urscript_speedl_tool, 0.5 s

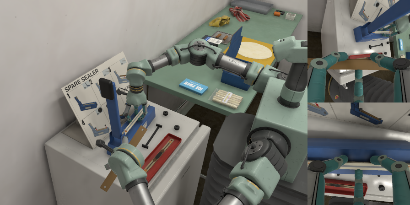R -26 885 1073, 3 100 -3, 80 -1 60, 40, tips 0 -35 147, 30 19 146, -12 7 148. L -56 765 711, -8 70 71, 0 -71 70, 46, tips 0 36 146, 31 -17 147, -19 -11 150. Base. Camera 968, 4 59 80, 100 -6 0

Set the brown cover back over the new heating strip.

speedl(in_tool([0.000, 0.000, 0.000, 0.00, 0.00, 0.00]), a=5) # right
rq_move(149) # right
set_thumb([0.000, -0.030, 0.000]) # right
set_index([0.028, 0.011, 0.002]) # right
set_middle([-0.024, 0.013, 0.005]) # right
speedl(in_tool([0.000, 0.000, 0.000, 0.00, 0.00, 0.00]), a=5) # left
rq_move(199) # left
set_thumb([0.000, 0.000, 0.000]) # left
set_index([0.000, 0.000, 0.000]) # left
set_middle([0.000, 0.000, 0.000]) # left
set_base([0.000, 0.000, 0.000])
